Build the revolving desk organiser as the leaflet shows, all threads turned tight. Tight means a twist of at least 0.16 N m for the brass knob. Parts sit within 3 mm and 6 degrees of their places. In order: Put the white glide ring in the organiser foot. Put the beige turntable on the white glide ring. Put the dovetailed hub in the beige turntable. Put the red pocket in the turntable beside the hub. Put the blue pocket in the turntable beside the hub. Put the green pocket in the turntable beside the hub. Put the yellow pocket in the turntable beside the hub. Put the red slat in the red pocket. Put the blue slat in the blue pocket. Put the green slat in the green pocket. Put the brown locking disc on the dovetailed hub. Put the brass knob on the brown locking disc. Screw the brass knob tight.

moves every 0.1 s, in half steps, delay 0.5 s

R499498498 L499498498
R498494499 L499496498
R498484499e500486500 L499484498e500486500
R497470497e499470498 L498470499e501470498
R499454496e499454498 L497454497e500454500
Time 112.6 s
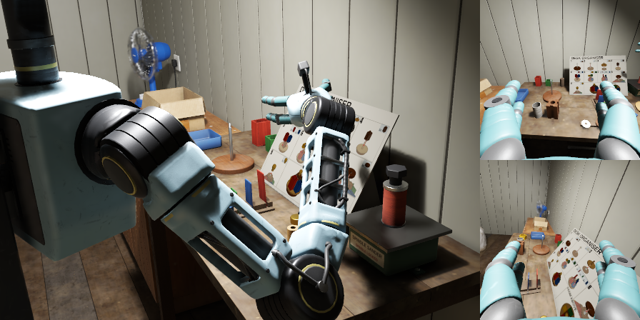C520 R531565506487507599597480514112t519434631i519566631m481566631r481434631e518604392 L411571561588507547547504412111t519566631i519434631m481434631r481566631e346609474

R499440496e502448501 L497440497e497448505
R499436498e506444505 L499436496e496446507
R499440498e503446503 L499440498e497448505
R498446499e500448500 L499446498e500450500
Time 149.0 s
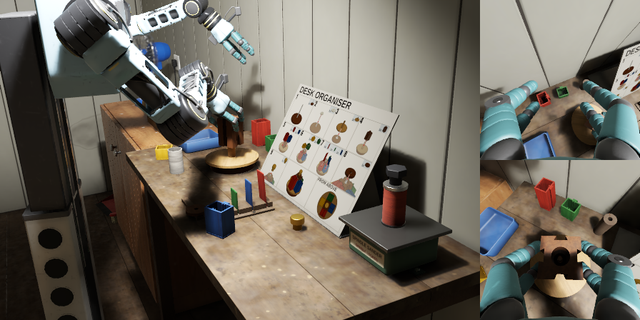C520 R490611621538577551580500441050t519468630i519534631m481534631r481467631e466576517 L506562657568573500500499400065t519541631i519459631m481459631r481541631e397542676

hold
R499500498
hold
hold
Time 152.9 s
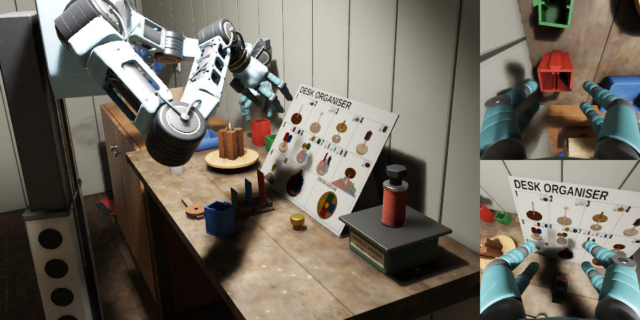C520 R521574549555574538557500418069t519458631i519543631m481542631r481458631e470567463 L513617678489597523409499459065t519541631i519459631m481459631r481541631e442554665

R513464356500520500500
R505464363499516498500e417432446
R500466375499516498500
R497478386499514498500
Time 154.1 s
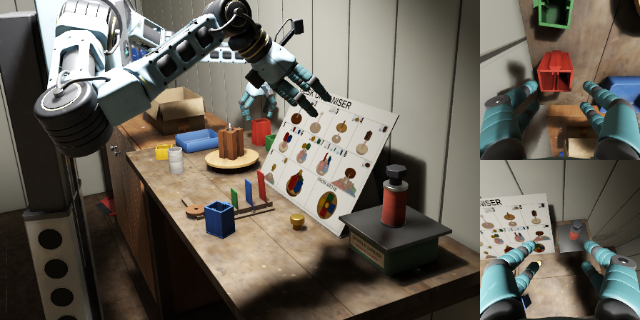C520 R533560482565573522531501405069t519458631i519543631m481542631r481458631e437552434 L513617678490597523409500459065t519541631i519459631m481459631r481541631e442554665

hold
hold
L499500502
R496500501
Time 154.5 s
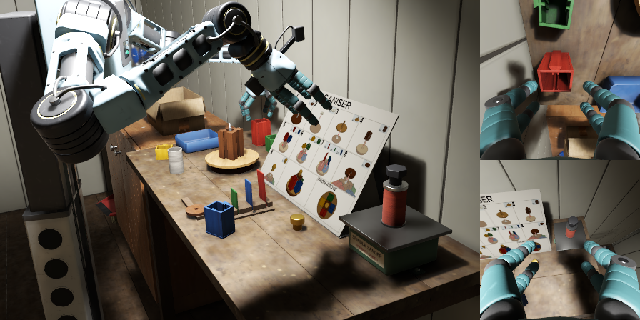C520 R533562480565573520529500404069t519458631i519543631m481542631r481458631e436553434 L513617678490597523409500459065t519541631i519459631m481459631r481541631e442554665

hold
hold
R498498501
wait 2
L501500502
L504502505501500502500
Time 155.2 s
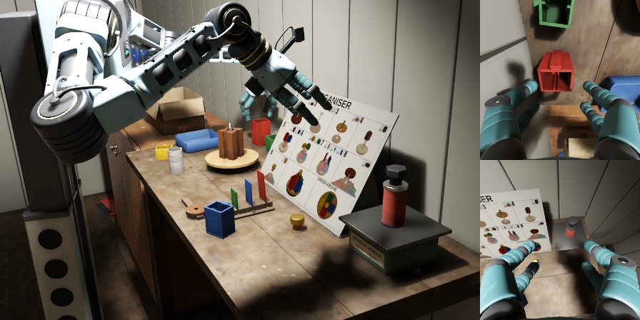C520 R533562480565573520529500404069t519458631i519543631m481542631r481458631e436553434 L513617679490597523409500459065t519541631i519459631m481459631r481541631e442554665

L506510505
L504516505
L501522502502500499500
L498522501
L496518501
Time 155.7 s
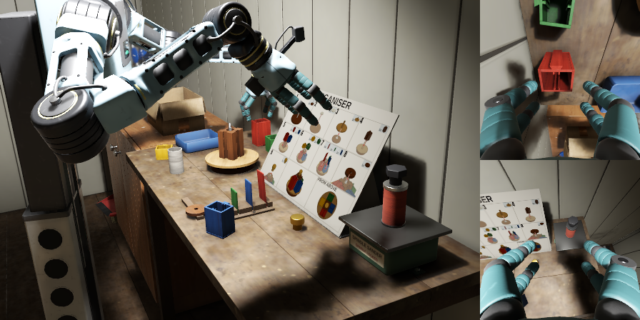C520 R533562480565573520529500404069t519458631i519543631m481542631r481458631e436552434 L513617679490597523409500459065t519541631i519459631m481459631r481541631e442554665

hold
hold
hold
Lt500498500i500502500m500502500r500498500
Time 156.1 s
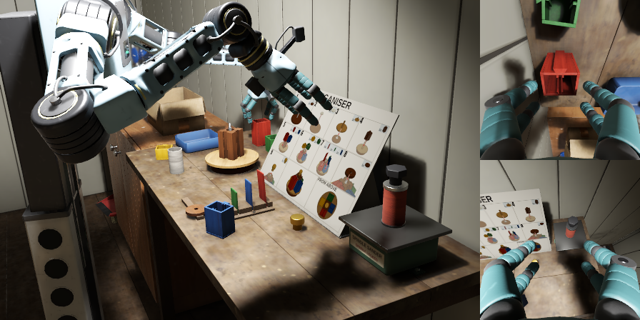C520 R533562480565573520529500404069t519458631i519543631m481542631r481458631e436552434 L514621680489596524409500459065t519541631i519459631m481459631r481541631e444555663

Lt500488500i500512500m500512500r500488500
L498498499
Lt500488500i500512500m500512500r500488500
Lt500499499i500502499m500501499r500499499
Lt500494499i500512498m500508498r500492498
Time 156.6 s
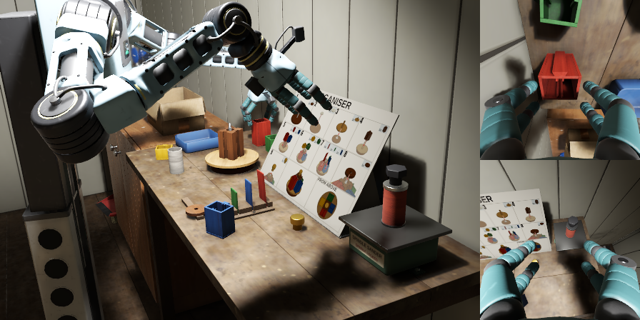C520 R533562480565573520529500404069t519458631i519543631m481542631r481458631e436552434 L514622680489596524409500459065t519541631i519459631m481459631r481541631e444555662

Lt500488497i500522494m500515495r500485495
Lt500485497i500524494m500519495r500481495
Lt500481496i500527493m500518495r500482495
hold
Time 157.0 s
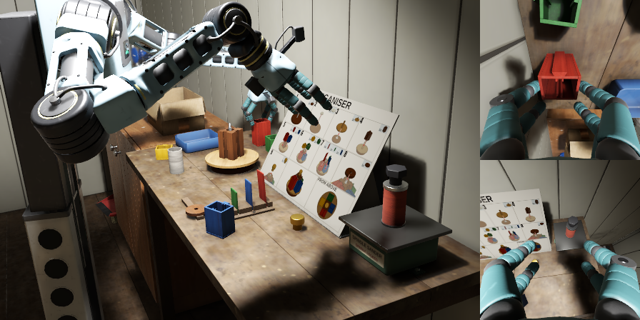C520 R533562480565573520529500404069t519458631i519543631m481542631r481458631e436552434 L514622680489596524409500459050t519532631i519466632m481471631r481529631e444555662

Lm500506499r500494499
Lm500502500r500498500
hold
L497484497500504500500
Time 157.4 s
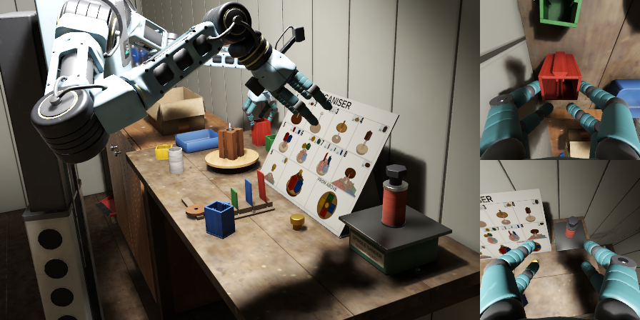C520 R533562480565573520529500404069t519458631i519543631m481542631r481458631e436552434 L514622680489596524409500459048t519532631i519468631m481487627r481513627e444555662

L497462490500510500500
L494436473500530500500
L489416451500554500500
L484402434500574500500
L481396424498584501500
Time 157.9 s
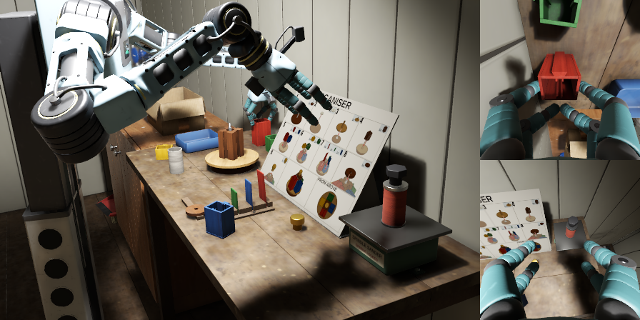C520 R533562480565573520529500404069t519458631i519543631m481542631r481458631e436552434 L514622680489596524409500459047t519531631i519467631m481492626r481508626e444555662

L480396420499588502500
L483400422499590502500
L483410422499590502500
L483420422499590502500
